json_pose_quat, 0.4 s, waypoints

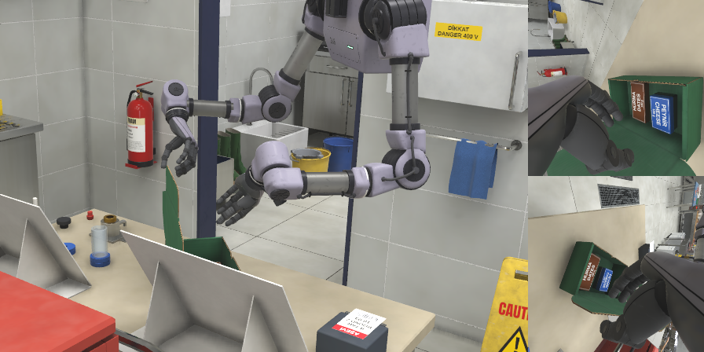R 499 -164 261, 58 39 -72, -75 60 -28, 34, tips 15 24 124, 23 72 125, 5 74 125, -13 73 122, -34 75 109. L 417 140 217, 72 -13 -68, 47 82 34, 41, tips 15 -18 125, 23 -74 125, 5 -74 125, -13 -74 122, -34 -74 109. Base. Camera 806 1745 857, -27 -91 -30, -96 28 4
{"right": {"position": [0.499, -0.164, 0.261], "rotation": [0.375, -0.446, 0.812, 0.036], "gripper": 0.034, "thumb": [0.015, 0.024, 0.124], "index": [0.023, 0.072, 0.125], "middle": [0.005, 0.074, 0.125], "ring": [-0.013, 0.073, 0.122], "little": [-0.034, 0.075, 0.109]}, "left": {"position": [0.417, 0.140, 0.217], "rotation": [0.397, 0.297, 0.866, 0.061], "gripper": 0.041, "thumb": [0.015, -0.018, 0.125], "index": [0.023, -0.074, 0.125], "middle": [0.005, -0.074, 0.125], "ring": [-0.013, -0.074, 0.122], "little": [-0.034, -0.074, 0.109]}, "base": [0.000, 0.000, 0.000]}

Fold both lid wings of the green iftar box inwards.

{"right": {"position": [0.511, -0.143, 0.241], "rotation": [0.317, -0.547, 0.770, 0.085], "gripper": 0.038, "thumb": [0.015, 0.020, 0.124], "index": [0.023, 0.073, 0.125], "middle": [0.005, 0.073, 0.125], "little": [-0.033, 0.074, 0.109]}, "left": {"position": [0.427, 0.174, 0.243], "rotation": [0.405, 0.462, 0.785, 0.076], "gripper": 0.037, "thumb": [0.015, -0.021, 0.125], "index": [0.023, -0.073, 0.125], "middle": [0.005, -0.073, 0.125], "ring": [-0.014, -0.073, 0.122]}}
